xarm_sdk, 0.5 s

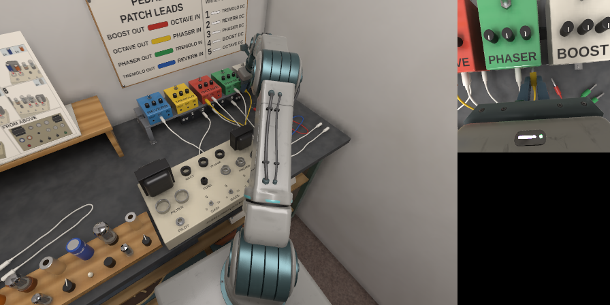R 684 -370 104, 33 3 -94, 7 -100 0, 12. Base. Head -30 50. Camera -12 112 666, 56 -32 -76, -50 -87 0
arm.set_servo_cartesian([684.4, -370.5, 104.0, -179.7, -19.6, 3.7])
arm.set_gripper_position(95)
base.move(0.0, 0.0, 0.0)
head.move(-29.9, 49.6)

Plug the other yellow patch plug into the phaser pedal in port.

arm.set_servo_cartesian([702.7, -368.7, 103.1, -179.9, -20.0, 3.6])
arm.set_gripper_position(0)
base.move(-0.1, 0.0, 0.0)
